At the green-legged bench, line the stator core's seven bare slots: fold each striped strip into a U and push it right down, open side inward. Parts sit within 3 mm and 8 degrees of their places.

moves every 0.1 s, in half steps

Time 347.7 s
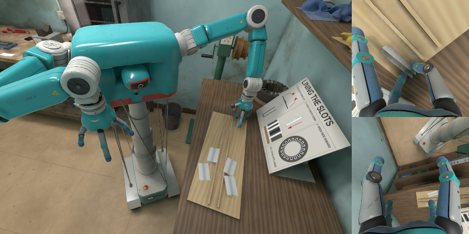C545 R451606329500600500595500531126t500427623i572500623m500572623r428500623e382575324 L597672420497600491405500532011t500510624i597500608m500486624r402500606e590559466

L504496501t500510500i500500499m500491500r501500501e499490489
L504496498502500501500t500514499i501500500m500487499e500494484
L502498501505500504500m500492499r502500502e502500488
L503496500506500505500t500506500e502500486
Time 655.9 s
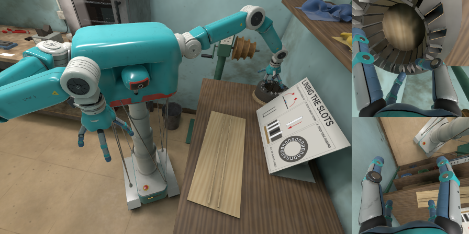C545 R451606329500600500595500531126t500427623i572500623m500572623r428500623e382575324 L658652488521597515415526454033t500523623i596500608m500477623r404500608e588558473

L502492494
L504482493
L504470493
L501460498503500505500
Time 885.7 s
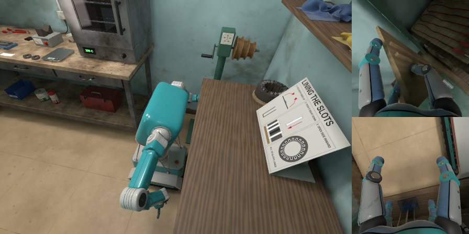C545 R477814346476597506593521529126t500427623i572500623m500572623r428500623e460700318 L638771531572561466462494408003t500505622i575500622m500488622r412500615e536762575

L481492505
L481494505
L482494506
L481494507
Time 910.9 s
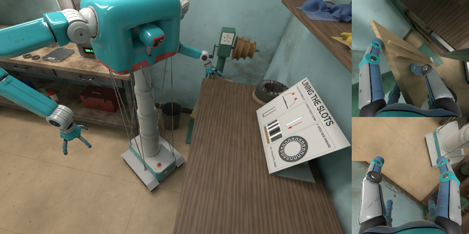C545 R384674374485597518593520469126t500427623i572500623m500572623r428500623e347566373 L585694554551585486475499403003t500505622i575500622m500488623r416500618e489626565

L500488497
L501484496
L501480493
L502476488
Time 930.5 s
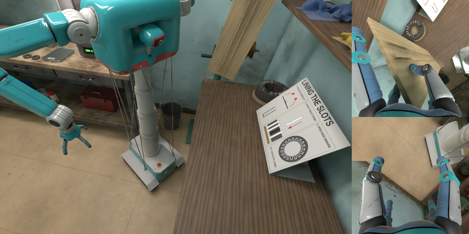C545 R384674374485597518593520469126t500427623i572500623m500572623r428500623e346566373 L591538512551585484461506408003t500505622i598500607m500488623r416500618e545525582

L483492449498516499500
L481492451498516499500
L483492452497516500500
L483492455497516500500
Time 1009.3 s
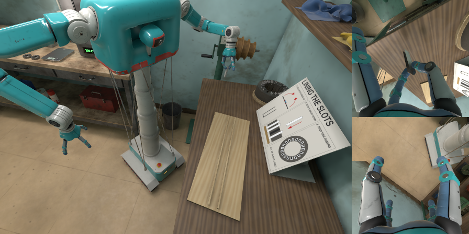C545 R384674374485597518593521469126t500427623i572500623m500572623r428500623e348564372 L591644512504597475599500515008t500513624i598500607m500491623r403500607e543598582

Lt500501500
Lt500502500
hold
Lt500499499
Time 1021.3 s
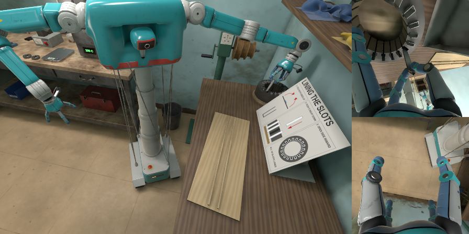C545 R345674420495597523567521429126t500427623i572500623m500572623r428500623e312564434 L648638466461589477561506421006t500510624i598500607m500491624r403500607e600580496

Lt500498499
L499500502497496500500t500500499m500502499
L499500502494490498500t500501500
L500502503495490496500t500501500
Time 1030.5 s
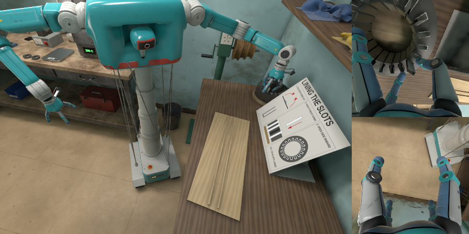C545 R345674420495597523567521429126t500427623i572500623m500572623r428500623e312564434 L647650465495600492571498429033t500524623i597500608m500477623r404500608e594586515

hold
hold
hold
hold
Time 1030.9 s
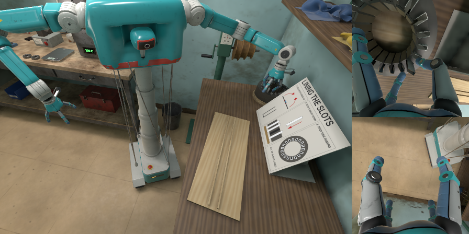C545 R345674420495597523567521429126t500427623i572500623m500572623r428500623e312564434 L647650465495600492571498429033t500524623i596500608m500477623r404500608e594586515

L500492500
L500482500
L499476502
L499476502
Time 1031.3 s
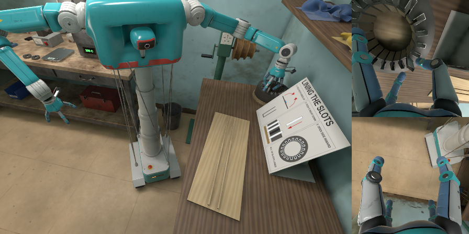C545 R345674420495597523567521429126t500427623i572500623m500572623r428500623e312564434 L647647465495600492571498429033t500524623i596500608m500477623r404500608e595584516

L496480505506504505500
L492486509514510512500
L488488511519514518500
L484486513522516521500
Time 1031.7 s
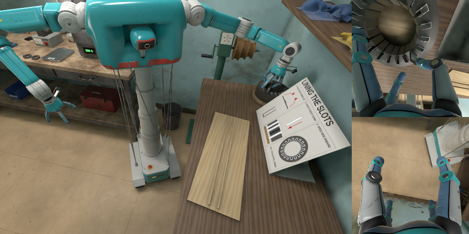C545 R345674420495597523567521429126t500427623i572500623m500572623r428500623e312564434 L645644467485599503564512424033t500524623i596500608m500477623r404500608e596582512

L485492511517512517500
L492506506
L499518502502502501500
L502522501
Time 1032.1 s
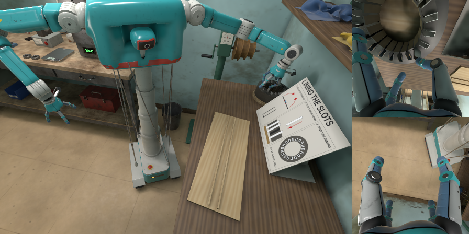C545 R345674420495597523567521429126t500427623i572500623m500572623r428500623e312564434 L643646468480597509560520423033t500523623i596500608m500477623r404500608e597582508

L500522500
L500522500
L500518500
L500512500
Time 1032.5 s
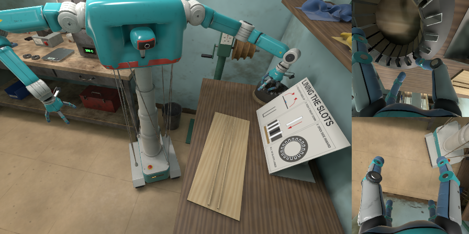C545 R345674420495597523567521429126t500427623i572500623m500572623r428500623e312564434 L643651468480597509560520423033t500523623i596500608m500477623r404500608e597584506

L500508500
L500506500
L499506502
hold
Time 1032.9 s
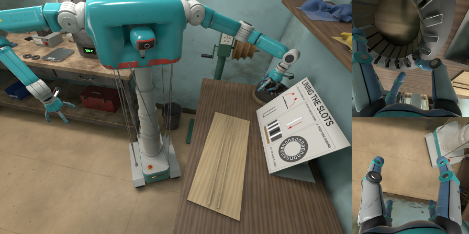C545 R345674420495597523567521429126t500427623i572500623m500572623r428500623e312564434 L643652468480598509560519423031t500521622i596500608m500477623r404500608e597585506

L499496502t500503501
L499486502t500504501
L506478505503500500500t500504501
L518478513506500499500t500501500
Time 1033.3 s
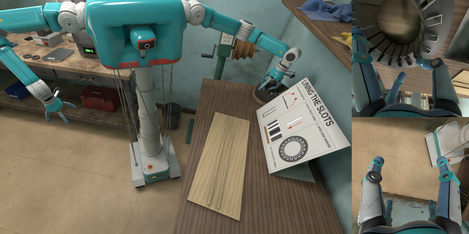C545 R345674420495597523567521429126t500427623i572500623m500572623r428500623e312564434 L644649469480597510560520423034t500524623i596500608m500477623r404500608e597584506

L527490515508500499500t500499500
L528504513510502498500
L522516508510502498500
L510520503507500498500
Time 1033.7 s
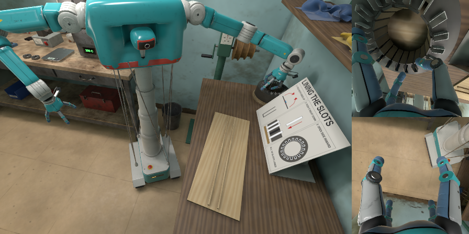C545 R345674420495597523567521429126t500427623i572500623m500572623r428500623e312564434 L649651471481597517560525424033t500523623i596500608m500477623r404500608e598584500

L502516501504500498500
L499508502
L500500500
hold
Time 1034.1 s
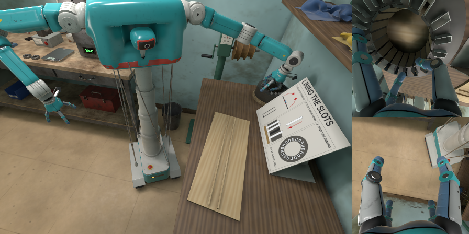C545 R345674420495597523567521429126t500427623i572500623m500572623r428500623e312564434 L649653471482597518560525424033t500523623i596500608m500477623r404500608e598585498

hold
hold
L494498501
L489498501
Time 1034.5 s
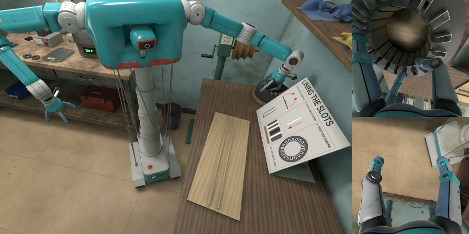C545 R345674420495597523567521429126t500427623i572500623m500572623r428500623e312564434 L648653471482597518560525424033t500523623i596500608m500477623r404500608e598585499

L490498500
L491498498
L494498495
L495498496
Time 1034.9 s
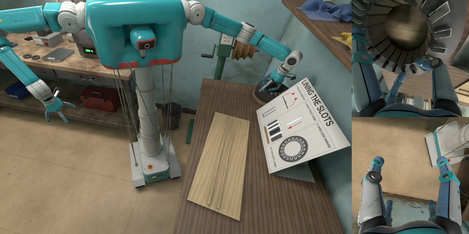C545 R345674420495597523567521429126t500427623i572500623m500572623r428500623e312564434 L647653471482597518560525424033t500523623i596500608m500477623r404500608e598585501

L494498498
L493500502
L493498502
L496498502
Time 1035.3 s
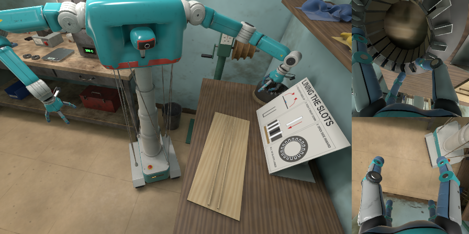C545 R345674420495597523567521429126t500427623i572500623m500572623r428500623e312564434 L646653471482597518560525424033t500523623i596500608m500477623r404500608e598585502

L496498502
hold
L497498500
hold
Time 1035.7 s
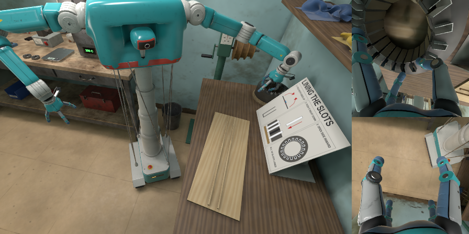C545 R345674420495597523567521429126t500427623i572500623m500572623r428500623e312564434 L646653471482597518560525424034t500524623i596500608m500477623r404500608e598585502

L501498498
L503498497
L504498495t500499499
L507498495
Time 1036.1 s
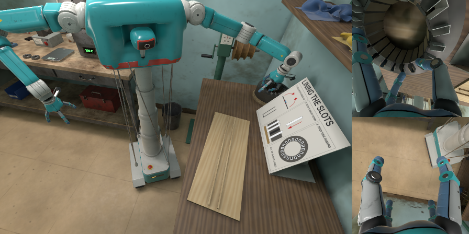C545 R345674420495597523567521429126t500427623i572500623m500572623r428500623e312564434 L646653470482597518560525424033t500523623i596500608m500477623r404500608e598585501

L508498496t500499500
L507498498500498500500t500500501
L507496501t500501501
L507492504
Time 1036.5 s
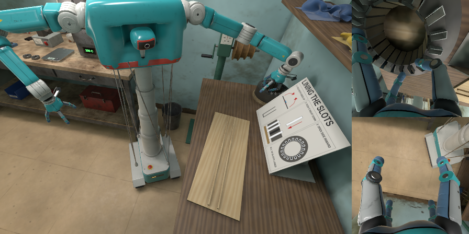C545 R345674420495597523567521429126t500427623i572500623m500572623r428500623e312564434 L648653470482597518561525425032t500522623i596500608m500477623r404500608e598585498

L509482505
L506470505
L500460503495500503500e501488514
L497456500489500504500e499490523
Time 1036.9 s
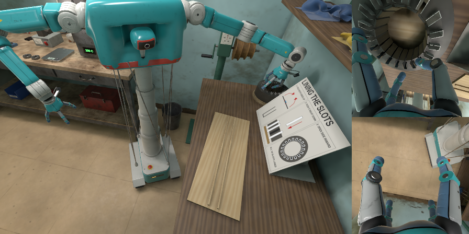C545 R345674420495597523567521429126t500427623i572500623m500572623r428500623e312564434 L648646470480597515560524424033t500523623i596500608m500477623r404500608e599583500

L497454497486500504500e501484524
L497458497488500505500
L497474497492500504500
L498488499
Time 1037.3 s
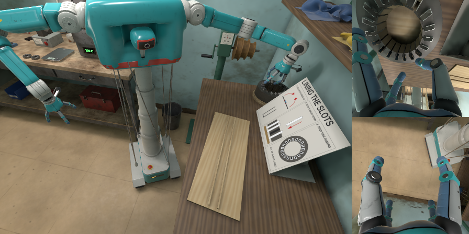C545 R345674420495597523567521429126t500427623i572500623m500572623r428500623e312564434 L648639469478597508560520422033t500523623i596500608m500477623r404500608e599580504

hold
hold
hold
L487512497504500498500
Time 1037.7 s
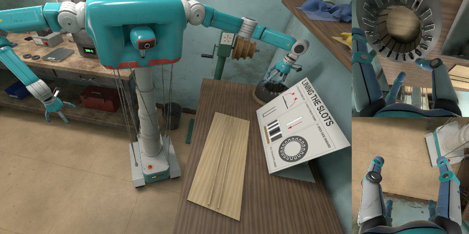C545 R345674420495597523567521429126t500427623i572500623m500572623r428500623e312564434 L648639469478597508560520422033t500523623i596500608m500477623r404500608e599579504

L475524492507500498500
L471530491510500498500
L472528490510500498500
L471528489508500496500
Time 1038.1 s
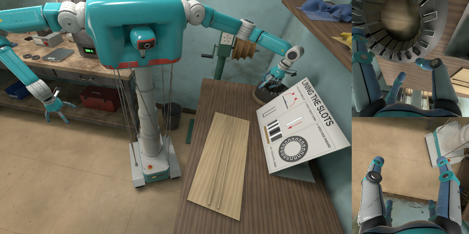C545 R345674420495597523567521429126t500427623i572500623m500572623r428500623e312564434 L642646467480597515560524424033t500523623i596500608m500477623r404500608e598582505

L472528490508500496500
L484526494
L494522498
L502516501
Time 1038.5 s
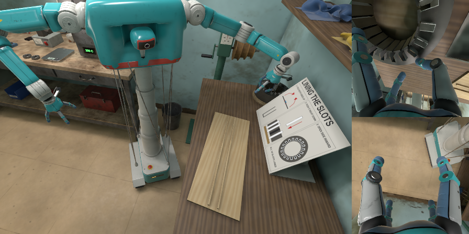C545 R345674420495597523567521429126t500427623i572500623m500572623r428500623e312564434 L639652466481597518561526425033t500523623i596500608m500477623r404500608e597585505

L505508504
L506500505
L506498505
L505498504
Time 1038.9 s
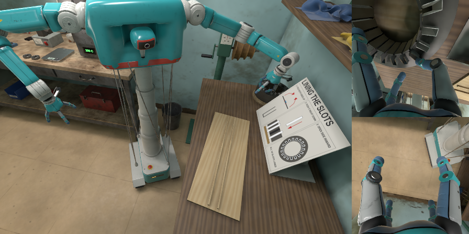C545 R345674420495597523567521429126t500427623i572500623m500572623r428500623e312564434 L640653467481597518561526425033t500523623i596500608m500477623r404500608e597586505

L503498503
hold
hold
L496496499
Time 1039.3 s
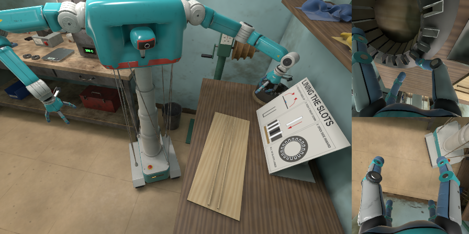C545 R345674420495597523567521429126t500427623i572500623m500572623r428500623e312564434 L640653467482597518561525425033t500523623i596500608m500477623r404500608e597586504

L493492496
L495484496
L503476500
L513470506496500502500
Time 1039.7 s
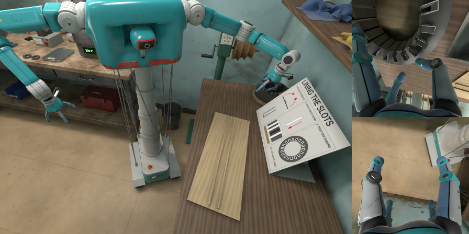C545 R345674420495597523567521429126t500427623i572500623m500572623r428500623e312564434 L640649467482597518561525425033t500523623i596500608m500477623r404500608e597584505

L521468509493500502500
L525468510492500504500
L525468510492500504500
L526468509490500502500
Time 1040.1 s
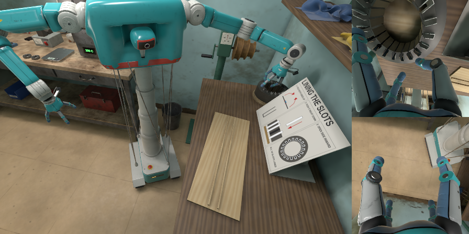C545 R345674420495597523567521429126t500427623i572500623m500572623r428500623e312564434 L645643469479597511560522423033t500523623i596500608m500477623r404500608e598581505

L524470509490500502500
L515480507
L506492502
hold
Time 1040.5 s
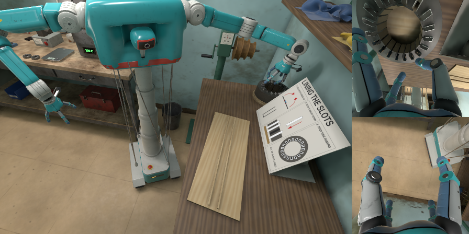C545 R345674420495597523567521429126t500427623i572500623m500572623r428500623e312564434 L648639469478597508560520422033t500523623i596500608m500477623r404500608e599579504

hold
hold
L498516506507500498500
L498534509511500496500
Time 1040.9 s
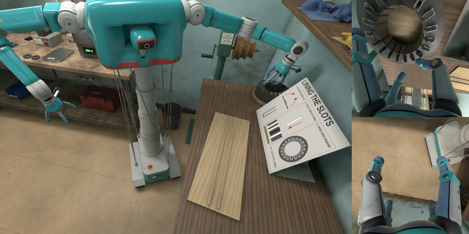C545 R345674420495597523567521429126t500427623i572500623m500572623r428500623e312564434 L648642470479597511560522423033t500523623i596500608m500477623r404500608e599579504

L500542510514500496500
L501542508512500495500
L498536506507500498500
L496528502
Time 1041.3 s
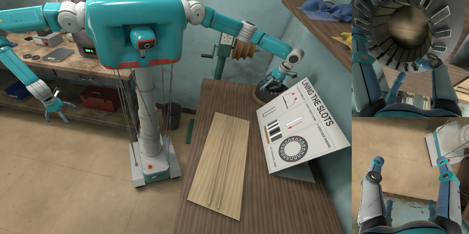C545 R345674420495597523567521429126t500427623i572500623m500572623r428500623e312564434 L648651472481597518561526425033t500523623i596500608m500477623r404500608e598583501

L497516500
L496506499
L495500496
L495498496
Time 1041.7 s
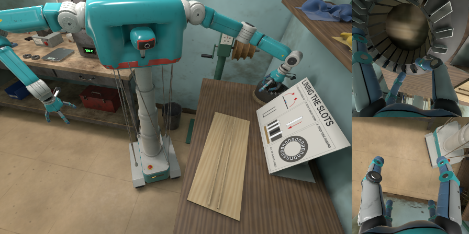C545 R345674420495597523567521429126t500427623i572500623m500572623r428500623e312564434 L647653471481597518561526425033t500523623i596500608m500477623r404500608e598585500

L497498497e497508500
L498498499
L500498497
hold
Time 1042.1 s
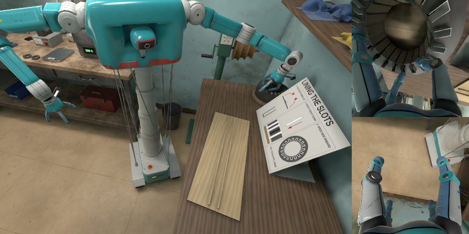C545 R345674420495597523567521429126t500427623i572500623m500572623r428500623e312564434 L647653470481597518561526425033t500523623i596500608m500477623r404500608e598586500

L504496501
L509494505
L506484505
L503472503
